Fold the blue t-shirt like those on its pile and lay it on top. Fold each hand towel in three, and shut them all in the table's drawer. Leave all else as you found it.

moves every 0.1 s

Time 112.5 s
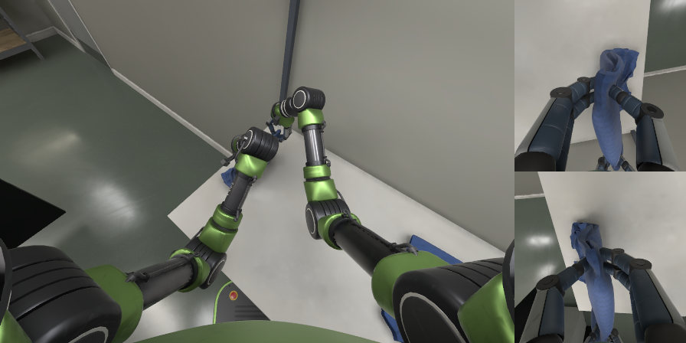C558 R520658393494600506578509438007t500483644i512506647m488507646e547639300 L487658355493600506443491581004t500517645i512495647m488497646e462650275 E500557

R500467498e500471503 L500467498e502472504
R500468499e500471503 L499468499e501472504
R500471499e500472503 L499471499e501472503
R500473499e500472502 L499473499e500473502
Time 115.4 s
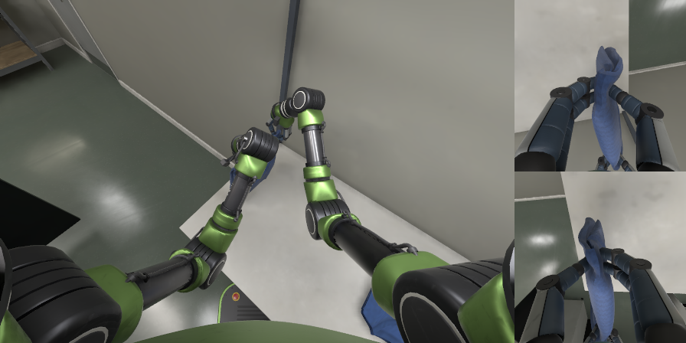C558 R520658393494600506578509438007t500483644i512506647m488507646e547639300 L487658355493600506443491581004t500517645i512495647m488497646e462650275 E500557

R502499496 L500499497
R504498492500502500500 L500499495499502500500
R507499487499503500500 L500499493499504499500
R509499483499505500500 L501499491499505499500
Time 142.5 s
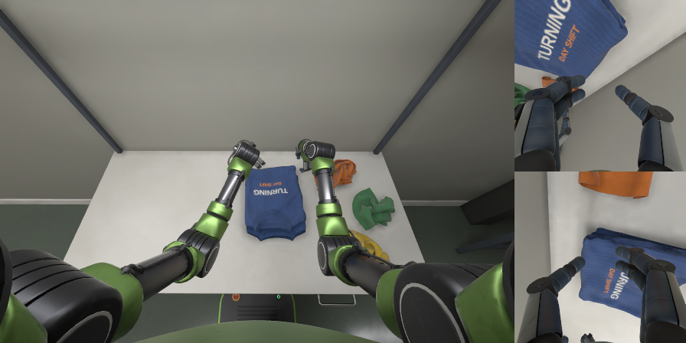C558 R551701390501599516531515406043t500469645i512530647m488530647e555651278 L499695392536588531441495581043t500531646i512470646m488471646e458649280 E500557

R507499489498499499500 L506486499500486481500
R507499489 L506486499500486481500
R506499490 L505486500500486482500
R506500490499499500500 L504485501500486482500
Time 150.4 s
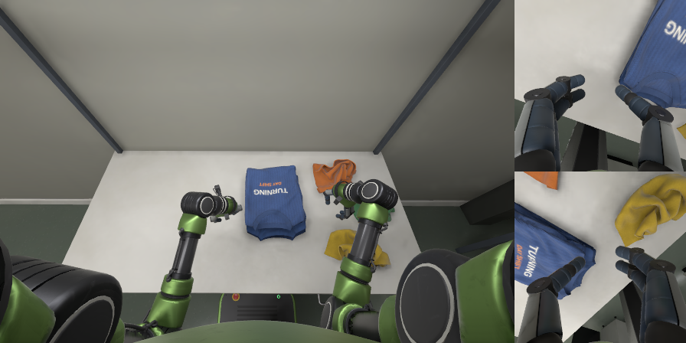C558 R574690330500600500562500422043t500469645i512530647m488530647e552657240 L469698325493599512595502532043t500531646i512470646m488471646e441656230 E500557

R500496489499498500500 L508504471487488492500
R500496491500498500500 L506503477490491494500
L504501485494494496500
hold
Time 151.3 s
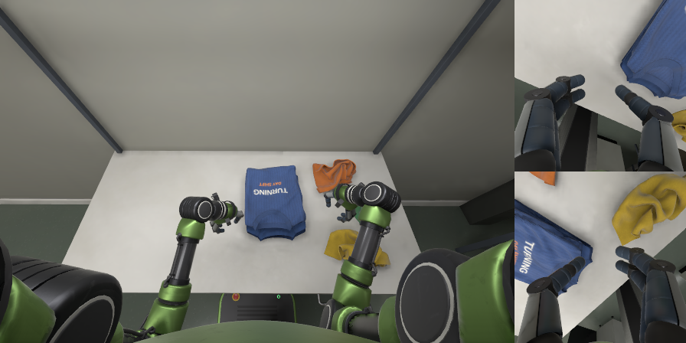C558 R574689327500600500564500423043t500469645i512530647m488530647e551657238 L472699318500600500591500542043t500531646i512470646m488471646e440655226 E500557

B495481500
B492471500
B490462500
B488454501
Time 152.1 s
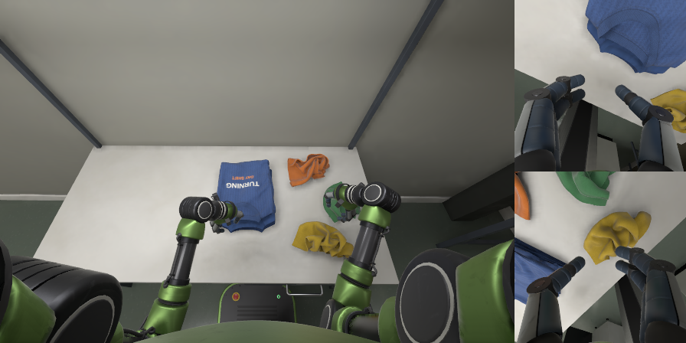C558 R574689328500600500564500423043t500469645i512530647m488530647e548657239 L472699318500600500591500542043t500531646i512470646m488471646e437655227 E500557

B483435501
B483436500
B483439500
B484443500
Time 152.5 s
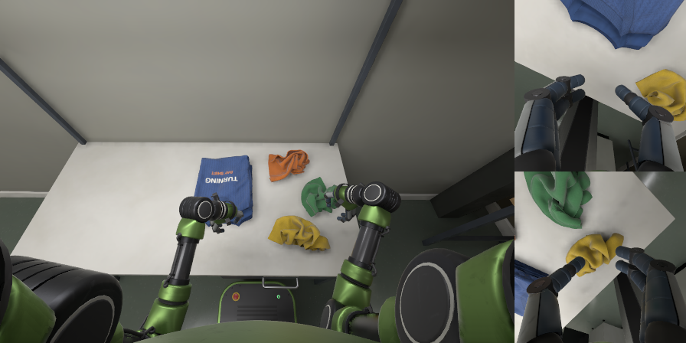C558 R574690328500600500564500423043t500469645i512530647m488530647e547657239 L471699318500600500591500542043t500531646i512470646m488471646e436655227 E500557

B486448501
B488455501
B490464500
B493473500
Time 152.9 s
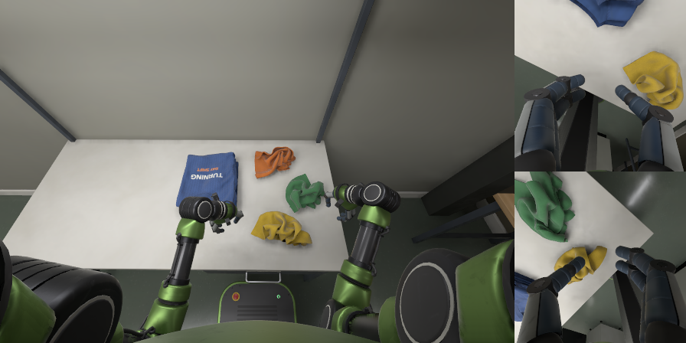C557 R573689328500600500564500423043t500469645i512530647m488530647e548657239 L471699318500600500591500542043t500531646i512470646m488471646e437655227 E500557

B496482500
hold
hold
hold
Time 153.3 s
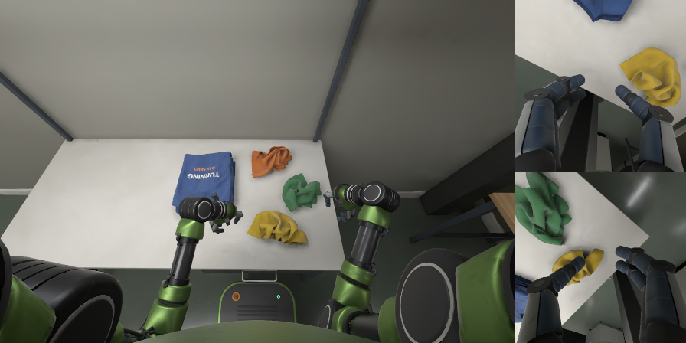C558 R573689328500600500564500423043t500469645i512530647m488530647e550657238 L471699318500600500591500542043t500531646i512470646m488471646e440655226 E500557

hold
hold
hold
L504503500
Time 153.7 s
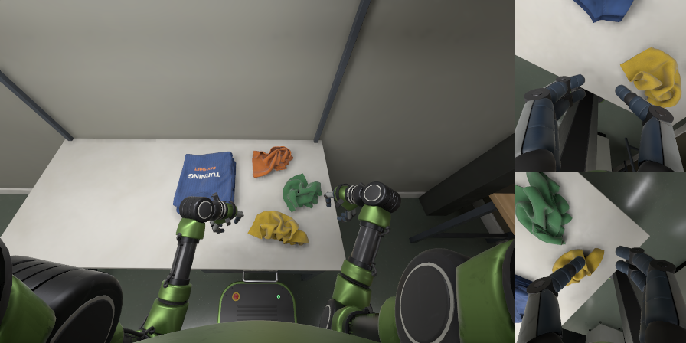C558 R574689328500600500564500423043t500469645i512530647m488530647e551657238 L472699318500600500591500542043t500531646i512470646m488471646e440655226 E500557

L506507501500499500500
L509514503500498499500
L512519504501498499500
L516525506501497499500
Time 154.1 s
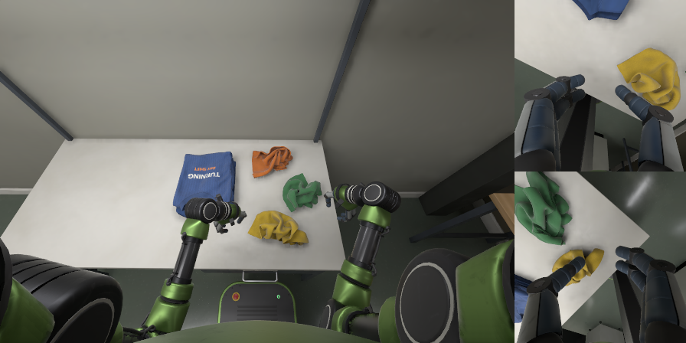C558 R574689328500600500564500423043t500469645i512530647m488530647e551657238 L475704319500600500590499544043t500531646i512470646m488471646e440655227 E500557

L520529507501497499500
L523531508501496498500
L524532508501496498500
L523533508502496498500
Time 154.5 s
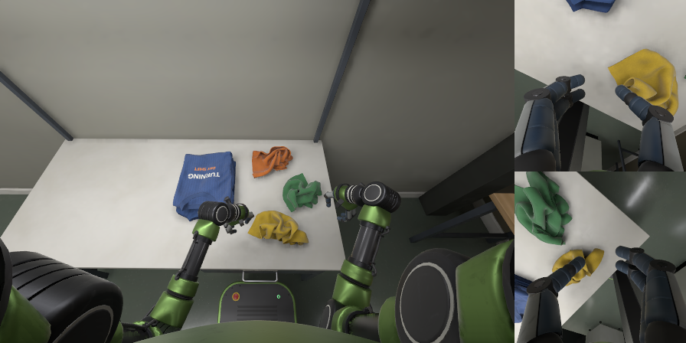C558 R574689328500600500564500423043t500469645i512530647m488530647e551657238 L483715322502600501588498548043t500531646i512470646m488471646e439656231 E500557

L523533508502496498500
L521534508502496498500
L520535507501497498500
L517536506
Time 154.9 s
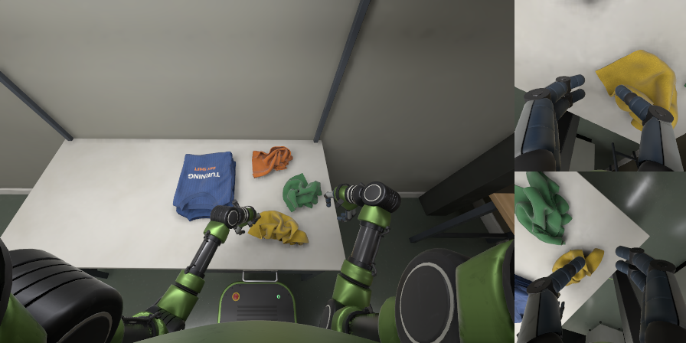C558 R574689328500600500564500423043t500469645i512530647m488530647e551657238 L490727325504600502586496551043t500531646i512470646m488471646e440657236 E500557

L514537505
L510534504
L507530502
L504523501
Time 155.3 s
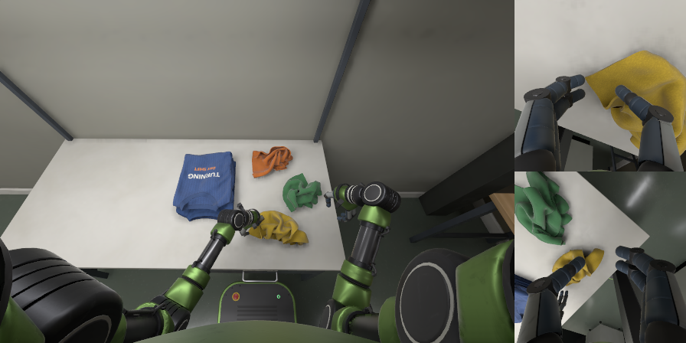C558 R574689327500600500564500423043t500469645i512530647m488530647e551657238 L493738327504600502586495552043t500531646i512470646m488471646e441657241 E500557

L502518500
L501510500
hold
hold
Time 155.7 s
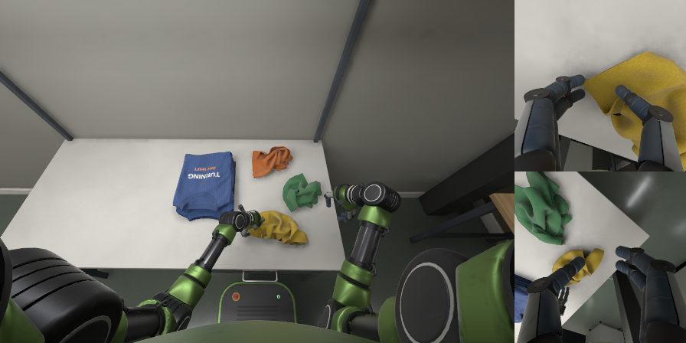C558 R574689327500600500564500423043t500469645i512530647m488530647e551657238 L494742327504600502586495552043t500531646i512470646m488471646e442657243 E500557

L500500499
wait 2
L499503499
L499507500
L500508500501499499500
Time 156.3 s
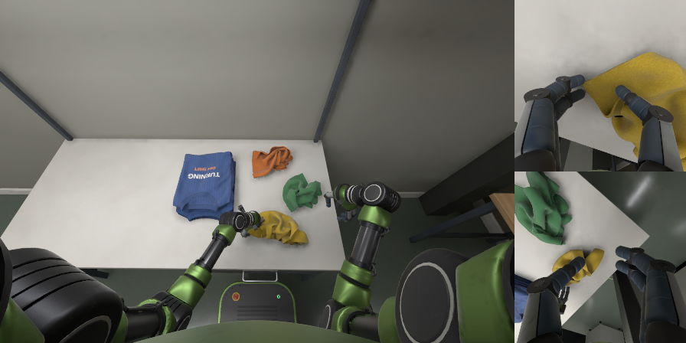C558 R574689327500600500564500423043t500469645i512530647m488530647e551657238 L494743327504600503586495552043t500531646i512470646m488471646e442657243 E500557

L500507500
L500505498
L499502499500500500500
hold
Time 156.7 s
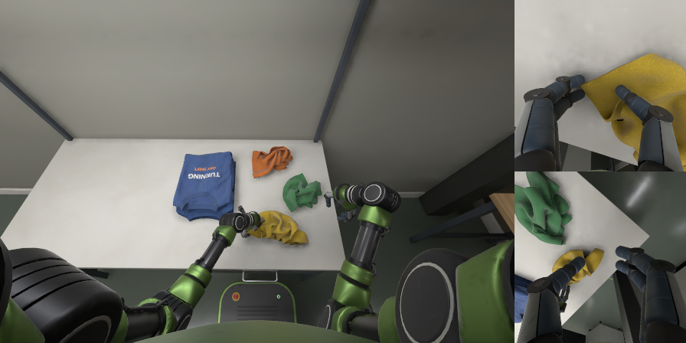C558 R574689328500600500564500423043t500469645i512530647m488530647e551657238 L494745327505600503585494552043t500531646i512470646m488471646e443657244 E500557

Lm500499501
Li500500501
hold
L500501499t500495500i500504500m500504500
L501502500i500505500m500505500
L502502500t500495500
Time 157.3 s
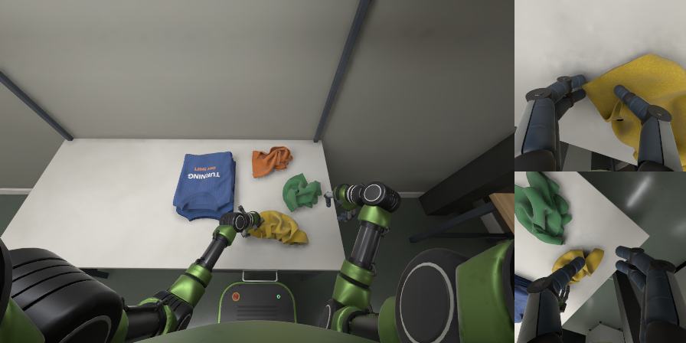C558 R574689328500600500564500423043t500469645i512530647m488530647e551657238 L494745327505600503585495552038t500528646i512472646m488473646e443657244 E500557

L503502501t500495500i500505500m500505500
L503502501t500495500i500505500m500505500
L504501501t500495500
L503501500t500495500i500504500m500504500
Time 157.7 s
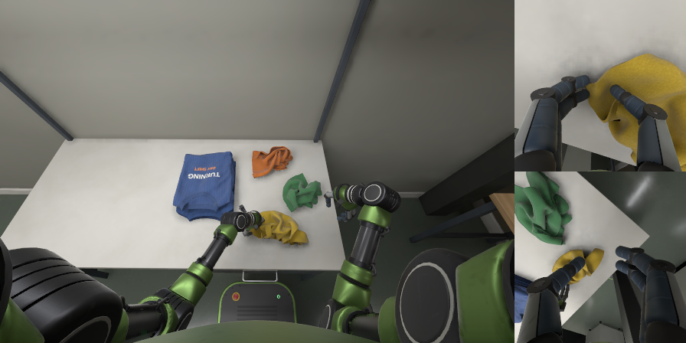C558 R574689328500600500564500423043t500469645i512530647m488530647e551657238 L495745328505600503585494552027t500522645i512477646m488478646e443657245 E500557

L503501500t500495500i500504500m500504500
L503501500t500495500i500504500m500504500
L503501500t500495500i500504500m500504500
L503501500t500495500i500504500m500504500
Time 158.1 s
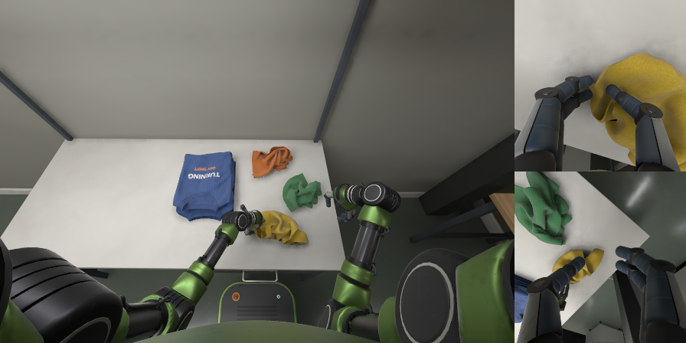C558 R574689328500600500564500423043t500469645i512530647m488530647e551657238 L497745329505600503585494552017t500516645i512482646m488483646e444657246 E500557

L502501500t500495500i500504500m500504500
L502501501t500496500i500504500m500504500
L502501501t500496500i500504500m500504500
L502501500t500496500i500504500m500504500
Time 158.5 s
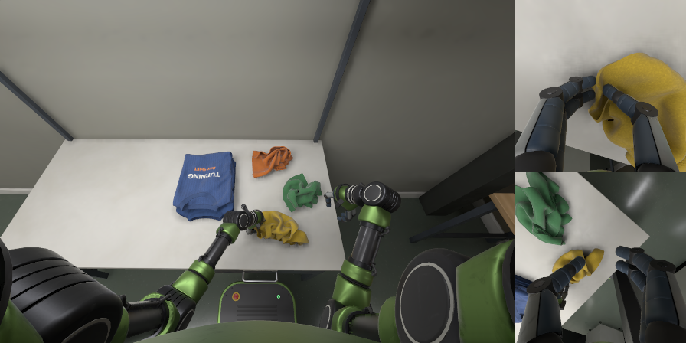C558 R574689328500600500564500423043t500469645i512530647m488530647e551657238 L498745329505600503585494552007t500511645i512486646m488487646e444657247 E500557

L503501500t500496500i500505500m500505500
L502501500t500496500i500505500m500505500
Lt500496501i500506500m500506500
Lt500501500i500507499m500507499
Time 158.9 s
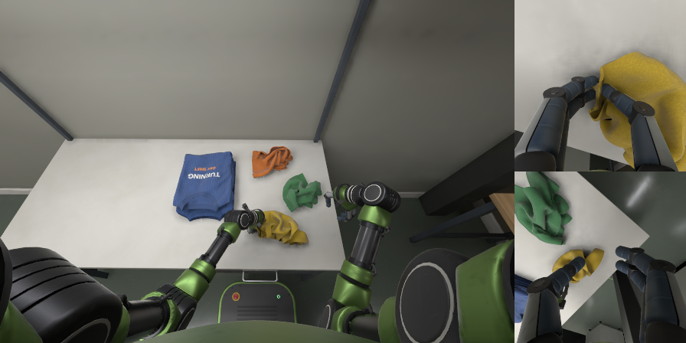C558 R574689328500600500564500423043t500469645i512530647m488530647e551657238 L498745330505600503585494552003t500509646i512488648m488488648e445657248 E500557

Li500508499m500503499
Lt500487494i500511495m500511495
Lt500476488i500518491m500519491
Lt500468481i500523487m500525487
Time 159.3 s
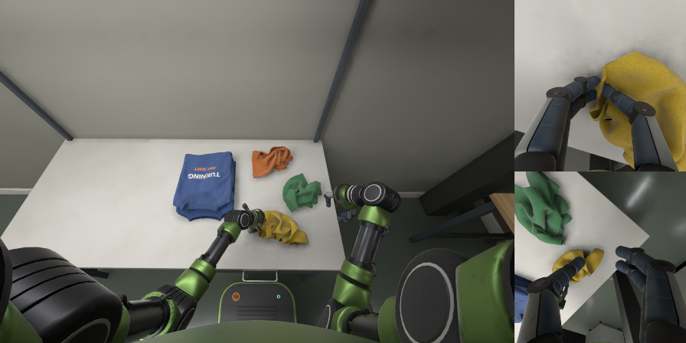C558 R574689328500600500564500423043t500469645i512530647m488530647e551657238 L499745330505600503585494552002t500509646i512491647m488490647e445657248 E500557

hold
hold
L499497498
L499491497
L500481497499499501500
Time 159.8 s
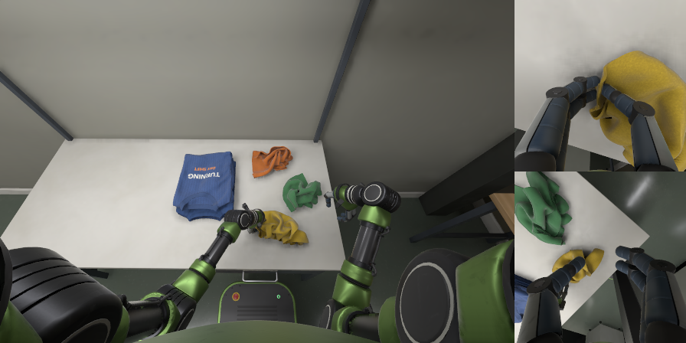C558 R574689327500600500564500423043t500469645i512530647m488530647e551657238 L498743329505600503585494552001t500509645i512491647m488490647e444657247 E500557

L501473497
L501464496499498502500
L501458495499498502500
L501454496499498502500
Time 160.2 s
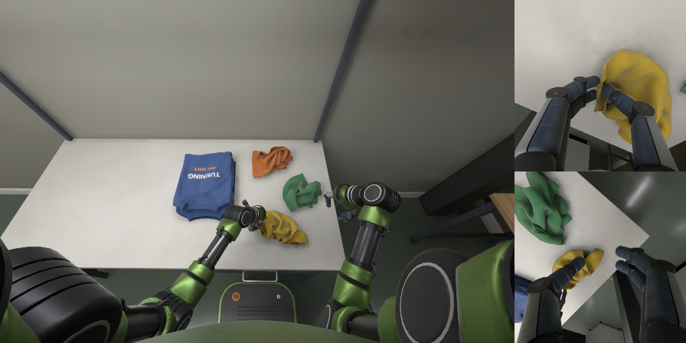C558 R574689327500600500564500423043t500469645i512530647m488530647e551657238 L499731328503600502584497554001t500509645i512491647m488490647e443657244 E500557

L501453496499498502500
L500453496499498502500
L498452497499498501500
L495453498499497501500
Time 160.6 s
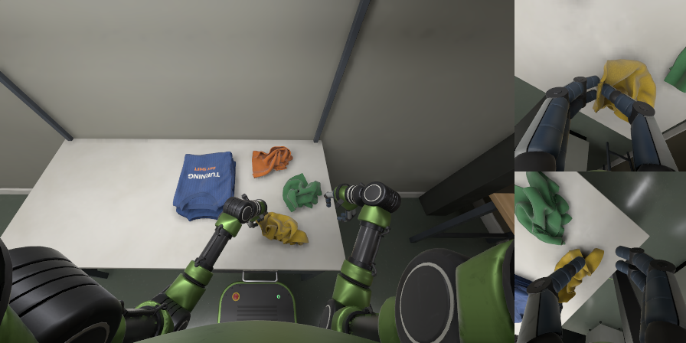C558 R574689327500600500564500423043t500469645i512530647m488530647e551657238 L499715328501600501583498556001t500509645i512491647m488490647e441657242 E500557

L493453499499497501500
L491453500499496501500
L490453500499495501500
L489454501499495500500
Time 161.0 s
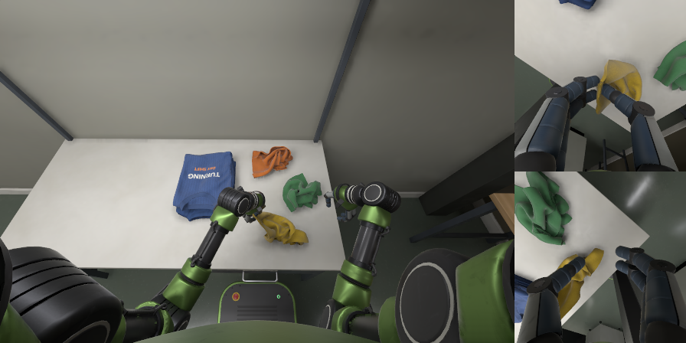C558 R574689327500600500564500423043t500469645i512530647m488530647e551657238 L496699328500600500580500560001t500508645i512491647m488490647e441657242 E500557

L488454502500495500500
L487454502500496500500
L487454502500496500500
L487454502500496500500
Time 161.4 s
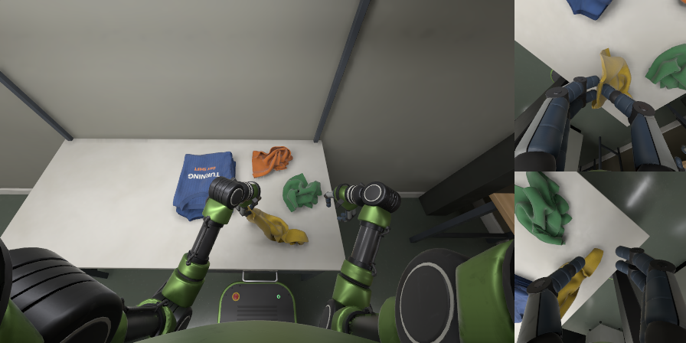C558 R574689327500600500564500423043t500469645i512530647m488530647e551657238 L492684329501600501577499564001t500508645i512491647m488490647e442657243 E500557

L486454503500495500500
L486455502500495501500
L487455502499496501500
L488459502499496501500
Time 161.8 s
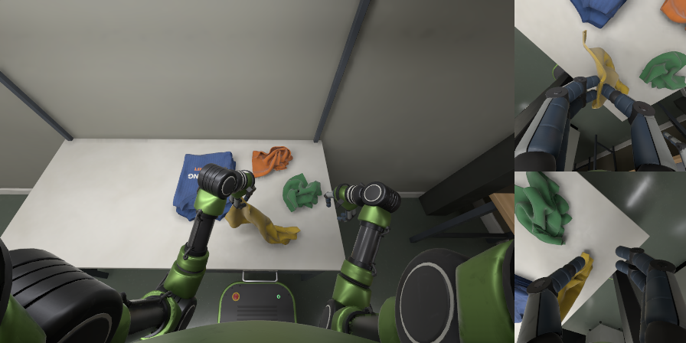C558 R574689327500600500564500423043t500469645i512530647m488530647e551657238 L487669330500600501574499568001t500508645i512491647m488490647e445657248 E500557

L490464502
L492473501500497500500
L494480500
L496488499
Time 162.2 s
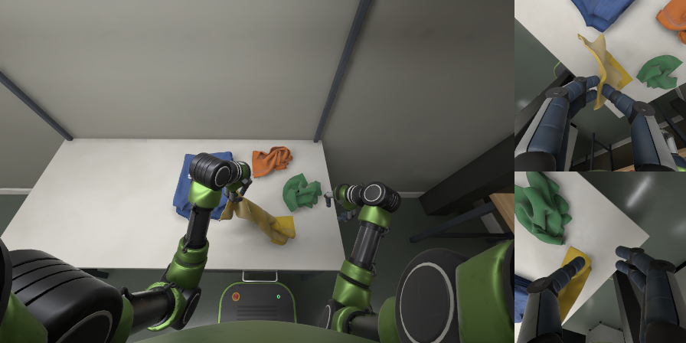C558 R574689327500600500564500423043t500469645i512530647m488530647e551657238 L485660330500600500572499570001t500508645i512491647m488490647e447657254 E500557

hold
hold
hold
hold
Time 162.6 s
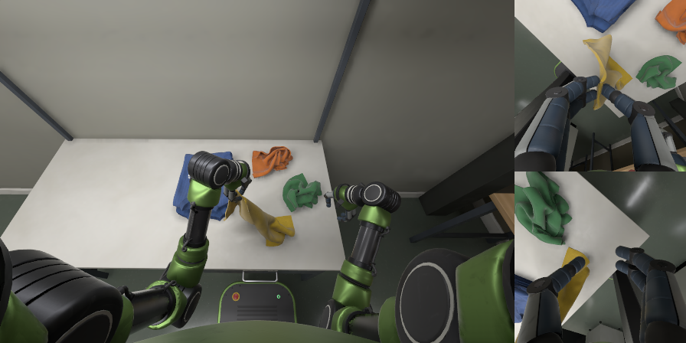C558 R574689327500600500564500423043t500469645i512530647m488530647e551657238 L484659331500600500572500570001t500508645i512491647m488490647e447657255 E500557

hold
hold
hold
hold
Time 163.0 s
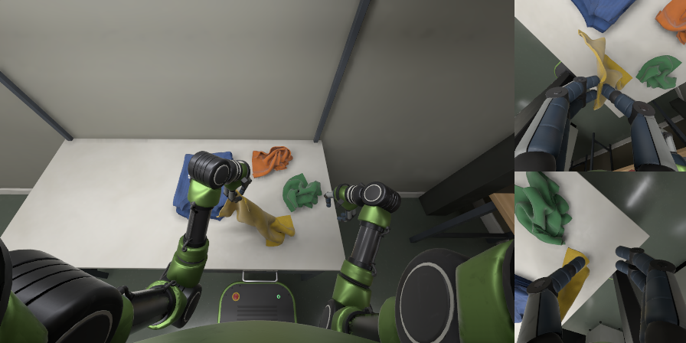C558 R574689327500600500564500423043t500469645i512530647m488530647e551657238 L484659331500600500572500570001t500508645i512491647m488490647e447657255 E500557

hold
hold
hold
hold
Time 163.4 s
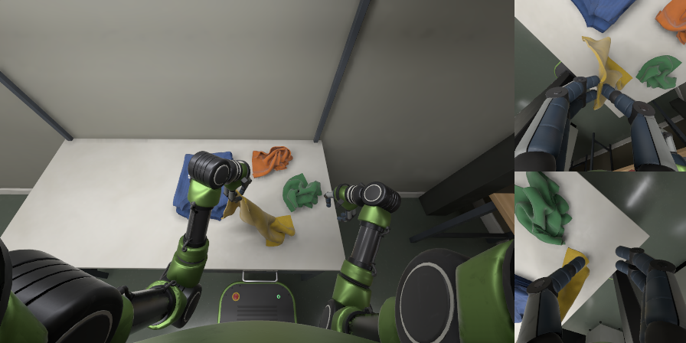C558 R574689327500600500564500423043t500469645i512530647m488530647e551657238 L484659331500600500572500570001t500508645i512491647m488490647e447657255 E500557

hold
hold
hold
hold
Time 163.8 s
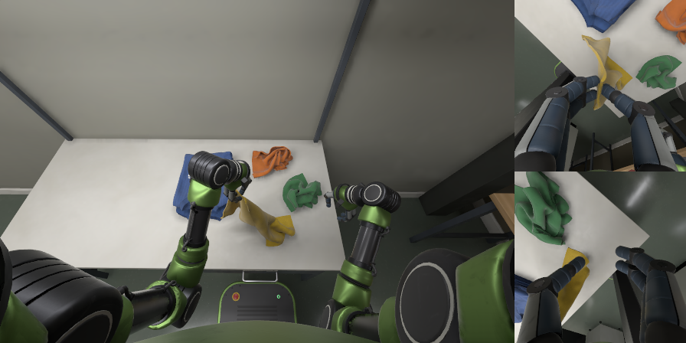C558 R574689327500600500564500423043t500469645i512530647m488530647e551657238 L484659331500600500572500570001t500508645i512491647m488490647e447657255 E500557

hold
hold
hold
hold
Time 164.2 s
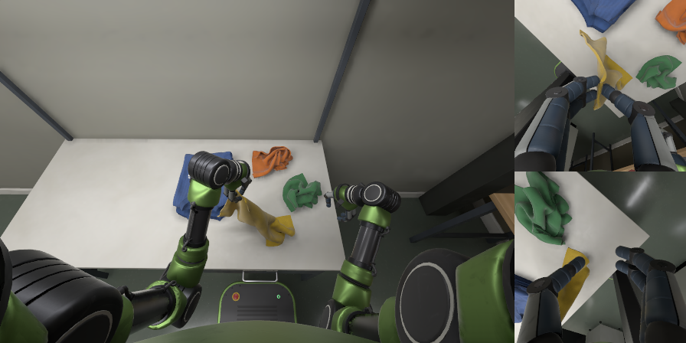C558 R574689327500600500564500423043t500469645i512530647m488530647e551657238 L484659330500600500572500570001t500508645i512491647m488490647e447657255 E500557

hold
hold
hold
hold
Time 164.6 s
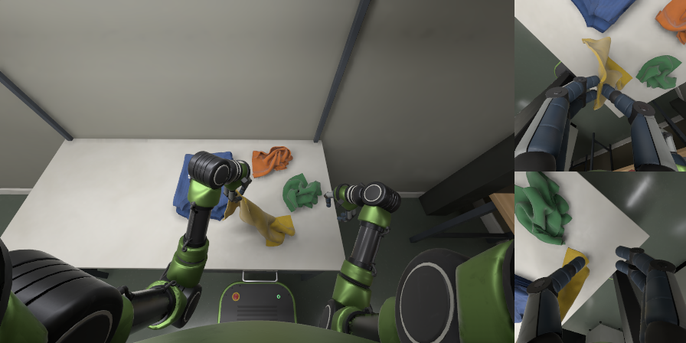C558 R574689327500600500564500423043t500469645i512530647m488530647e551657238 L484659331500600500572500570001t500508645i512491647m488490647e447657255 E500557

hold
hold
hold
hold
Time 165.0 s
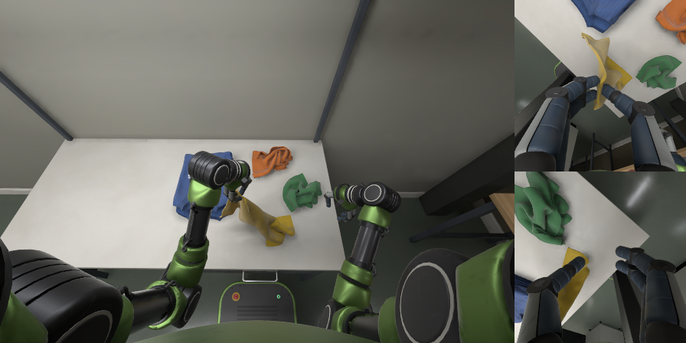C558 R574689327500600500564500423043t500469645i512530647m488530647e551657238 L484659331500600500572500570001t500508645i512491647m488490647e447657255 E500557

hold
hold
hold
hold
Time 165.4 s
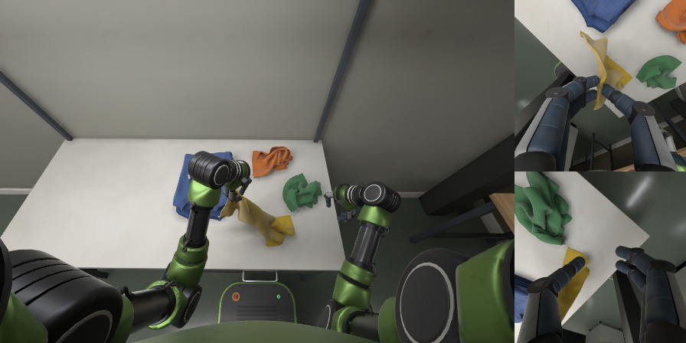C558 R574689327500600500564500423043t500469645i512530647m488530647e551657238 L484659331500600500572500570001t500508645i512491647m488490647e447657255 E500557

hold
hold
hold
hold
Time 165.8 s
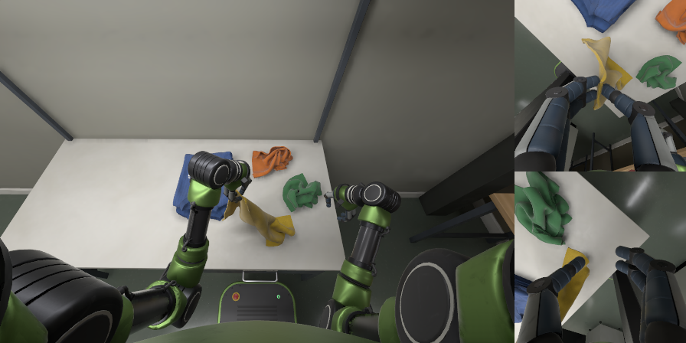C558 R574689327500600500564500423043t500469645i512530647m488530647e551657238 L484659331500600500572500570001t500508645i512491647m488490647e447657255 E500557

hold
hold
hold
hold
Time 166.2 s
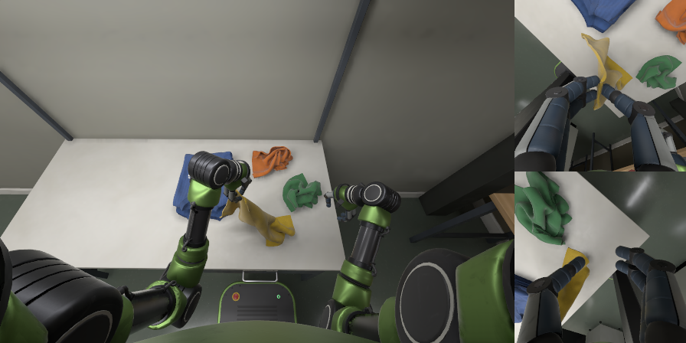C558 R574689327500600500564500423043t500469645i512530647m488530647e551657238 L484659331500600500572500570001t500508645i512491647m488490647e447657255 E500557

hold
hold
hold
hold
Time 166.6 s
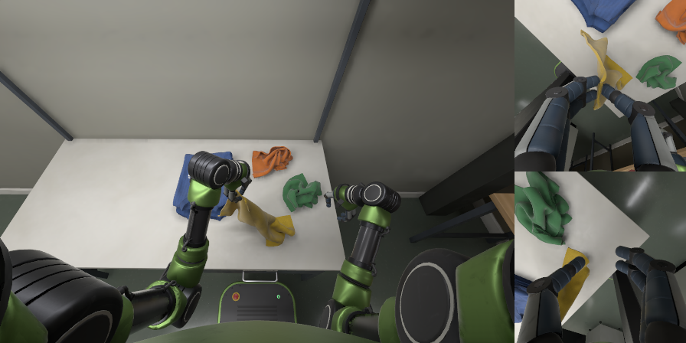C558 R574689327500600500564500423043t500469645i512530647m488530647e551657238 L484659331500600500572500570001t500508645i512491647m488490647e447657255 E500557

hold
hold
hold
hold
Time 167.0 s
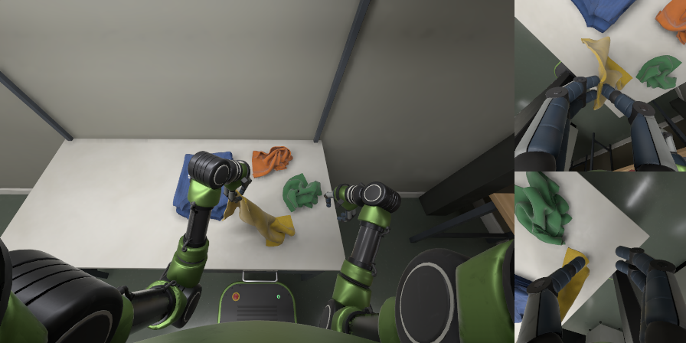C558 R574689327500600500564500423043t500469645i512530647m488530647e551657238 L484659331500600500572500570001t500508645i512491647m488490647e447657255 E500557

hold
hold
hold
hold
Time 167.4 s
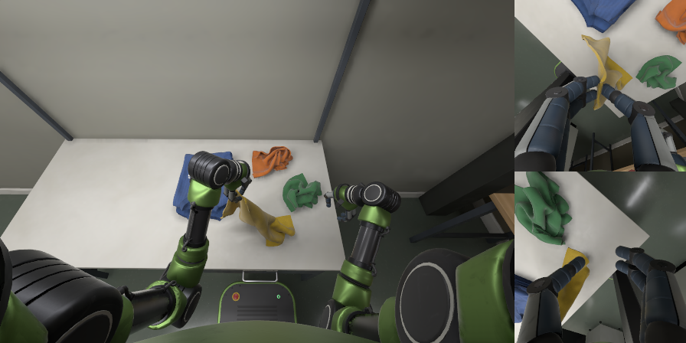C558 R574689327500600500564500423043t500469645i512530647m488530647e551657238 L484659331500600500572500570001t500508645i512491647m488490647e447657255 E500557

hold
hold
hold
hold
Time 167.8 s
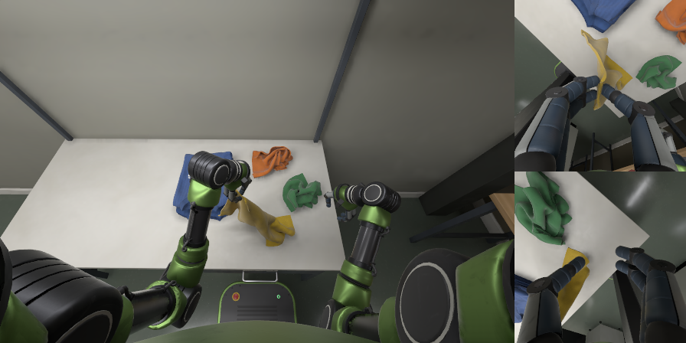C558 R574689327500600500564500423043t500469645i512530647m488530647e551657238 L484659331500600500572500570001t500508645i512491647m488490647e447657255 E500557

hold
hold
hold
hold
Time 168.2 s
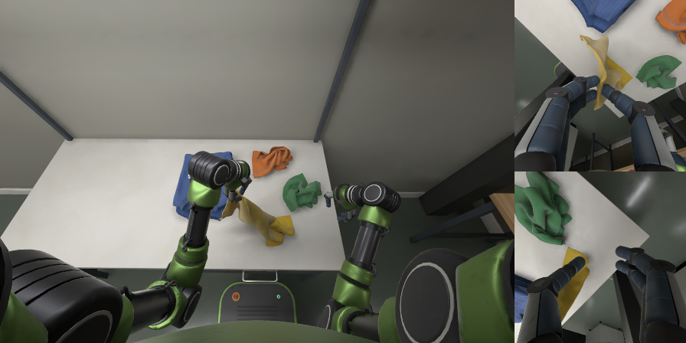C558 R574689327500600500564500423043t500469645i512530647m488530647e551657238 L484659331500600500572500570001t500508645i512491647m488490647e447657255 E500557

hold
hold
hold
hold
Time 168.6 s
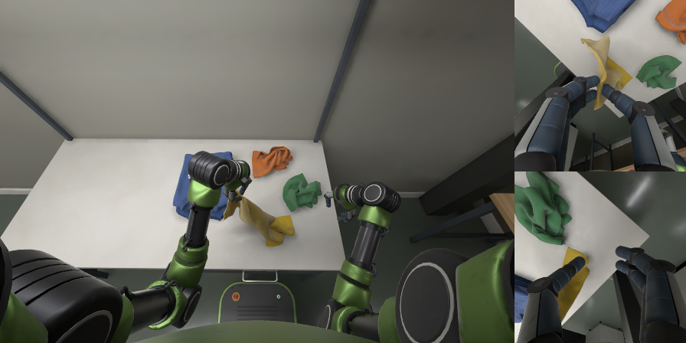C558 R574689327500600500564500423043t500469645i512530647m488530647e551657238 L484659331500600500572500570001t500508645i512491647m488490647e447657255 E500557

hold
hold
hold
hold
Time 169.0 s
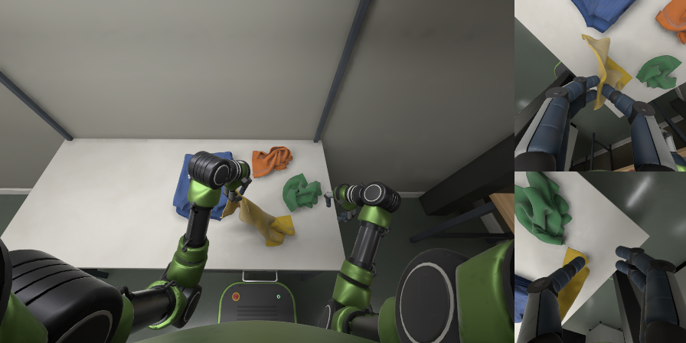C558 R574689327500600500564500423043t500469645i512530647m488530647e551657238 L484659331500600500572500570001t500508645i512491647m488490647e447657255 E500557

hold
hold
hold
hold
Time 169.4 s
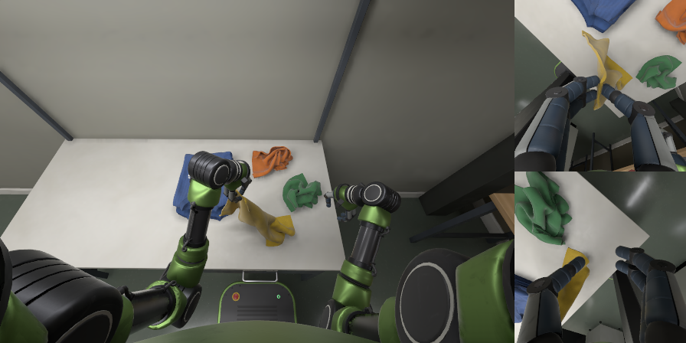C558 R574689327500600500564500423043t500469645i512530647m488530647e551657238 L484659331500600500572500570001t500508645i512491647m488490647e447657255 E500557

hold
hold
hold
hold
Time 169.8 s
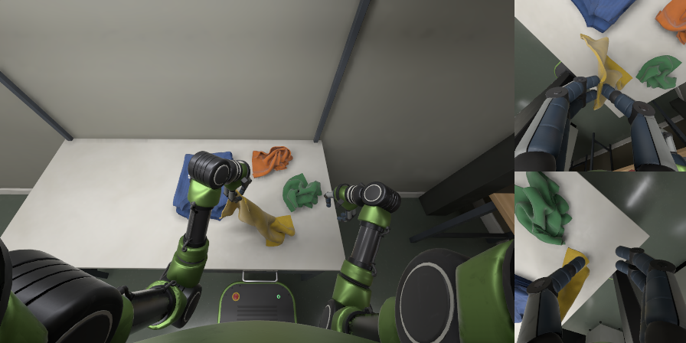C558 R574689327500600500564500423043t500469645i512530647m488530647e551657238 L484659331500600500572500570001t500508645i512491647m488490647e447657255 E500557

hold
R498501500500498500500 L498503498500499500500
R495502501500496500500 L496508496
R492504502500493500500 L494515494500498500500
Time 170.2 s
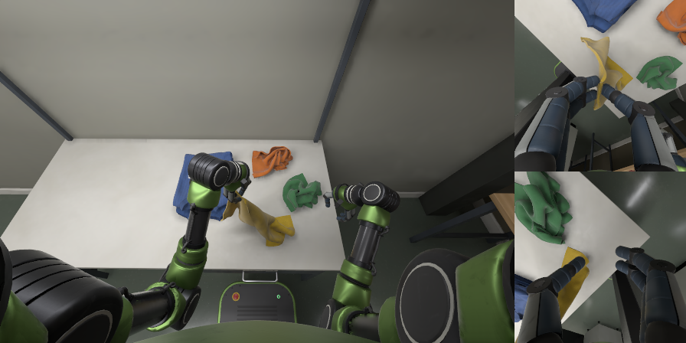C558 R573690328500600500566500425043t500469645i512530647m488530647e551657238 L484661330500600500571500570001t500508645i512491647m488490647e447657254 E500557

R490506503500490500500 L492521492
R487508504500487500500 L490527490500498500500
R485510505500485500500 L488532487500498500500
R483511506500483500500 L487536486500497500500
